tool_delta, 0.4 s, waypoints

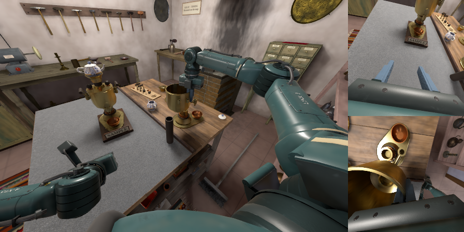R 84 309 540, 2 100 -1, 88 -2 -48, 3. L -259 370 222, -41 61 67, 85 0 53, 63. Base. Head -27 38. Camera 551, 0 62 79, 100 0 0

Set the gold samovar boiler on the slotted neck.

R509490522502500502497 L500500499500500499500 B500500500 E500500
